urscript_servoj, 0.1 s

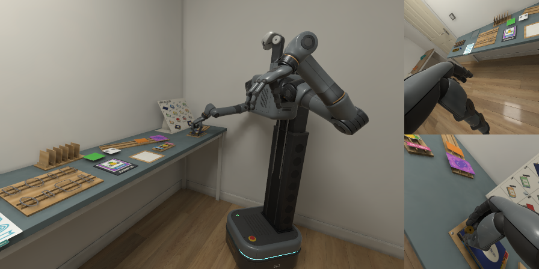R joints -33 50 5 125 23 -54 42, 405 -452 836, 1 0 -100, 94 -34 0, 18, tips 17 29 123, 25 63 125, 6 64 125, -13 40 66. L joints -17 66 56 131 83 -98 17, 386 467 1176, 0 0 -100, -100 0 0, 96, tips 17 13 122, 29 -106 123, 6 -107 125, -18 -107 121. Torso joints 673. Base. Camera 764 1084 1257, -25 -93 -27, -97 25 3
servoj([-0.5804, 0.8708, 0.0808, 2.1748, 0.3949, -0.9504, 0.7322]) # right
rq_move(208) # right
set_thumb([0.017, 0.029, 0.123]) # right
set_index([0.025, 0.063, 0.125]) # right
set_middle([0.006, 0.064, 0.125]) # right
set_ring([-0.013, 0.040, 0.066]) # right
servoj([-0.2927, 1.1447, 0.9752, 2.2829, 1.4408, -1.7184, 0.2959]) # left
rq_move(0) # left
set_thumb([0.017, 0.013, 0.122]) # left
set_index([0.029, -0.106, 0.123]) # left
set_middle([0.006, -0.107, 0.125]) # left
set_ring([-0.018, -0.107, 0.121]) # left
set_torso([0.673])
set_base([0.000, 0.000, 0.0000])

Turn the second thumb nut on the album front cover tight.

servoj([-0.5788, 0.8685, 0.0773, 2.1703, 0.3919, -0.9475, 0.7320]) # right
rq_move(223) # right
set_thumb([0.017, 0.033, 0.123]) # right
set_middle([0.006, 0.060, 0.125]) # right
set_base([0.000, 0.000, -0.0004])
